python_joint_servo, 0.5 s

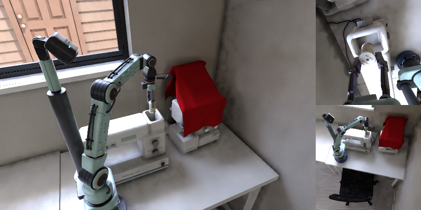R joints -35 18 10 77 35 84 10, 299 236 364, 0 0 -100, 1 -100 0, 30. Camera 52 -485 860, 30 77 -56, 93 -37 -2
arm.servo_j([-0.617, 0.309, 0.182, 1.346, 0.606, 1.470, 0.179])
arm.gripper.move(0.030)

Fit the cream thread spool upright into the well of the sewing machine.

arm.servo_j([-0.369, 0.336, 0.487, 1.537, 0.539, 1.260, 0.315])
arm.gripper.move(0.019)
